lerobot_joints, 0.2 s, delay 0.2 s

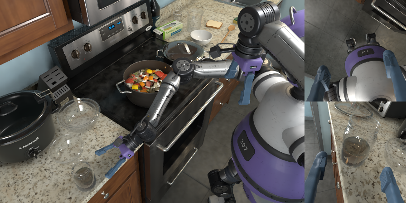R joints 90 11 -108 67 31 -33 79, 744 4 69, 83 32 -45, 36 -93 0, 100. L joints 156 13 -103 80 -27 106 -112, 306 38 447, 0 0 -100, 0 -100 0, 100. Torso joints 244. Camera 614 541 922, -8 -71 -70, -99 13 -1
{"right_j1.pos": 89.8, "right_j2.pos": 11.1, "right_j3.pos": -107.5, "right_j4.pos": 67.2, "right_j5.pos": 30.8, "right_j6.pos": -33.1, "right_j7.pos": 79.1, "right_grip.pos": 100, "left_j1.pos": 156.4, "left_j2.pos": 13.2, "left_j3.pos": -103.0, "left_j4.pos": 79.9, "left_j5.pos": -27.0, "left_j6.pos": 105.5, "left_j7.pos": -111.8, "left_grip.pos": 100, "t1.pos": 243.9}

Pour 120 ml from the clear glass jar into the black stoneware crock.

{"right_j1.pos": 84.1, "right_j2.pos": 0.7, "right_j3.pos": -106.7, "right_j4.pos": 44.5, "right_j5.pos": 23.0, "right_j6.pos": -21.8, "right_j7.pos": 82.0, "right_grip.pos": 100, "left_j1.pos": 156.4, "left_j2.pos": 13.3, "left_j3.pos": -103.0, "left_j4.pos": 80.2, "left_j5.pos": -27.0, "left_j6.pos": 105.3, "left_j7.pos": -111.7, "left_grip.pos": 100, "t1.pos": 245.3}
